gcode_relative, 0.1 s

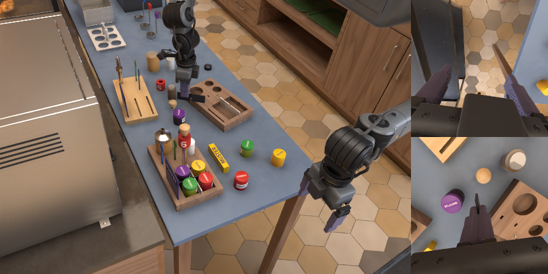R 364 -315 95, 1 0 -100, -52 -85 0, 3. L 255 298 179, 0 0 -100, 0 -100 0, 94. Base. Camera 698 591 851, -30 -64 -71, -92 38 5

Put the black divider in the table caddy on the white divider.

T1 G91 G1 X-23.3 Y12.8 Z0.5 A0.1 B0.1 C8.6 S0.3
